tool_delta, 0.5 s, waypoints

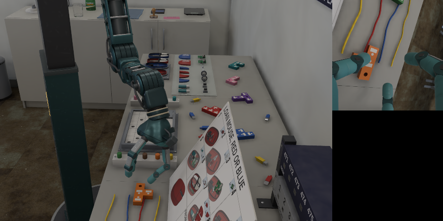R -73 602 772, -41 81 -42, -91 -36 20, 61, tips 0 -39 152, 33 19 153, -33 19 152. Base. Camera 687, 0 47 88, 100 0 0

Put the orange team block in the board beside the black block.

R492491504510442586501t500500500i500500500m500500500 B500500500
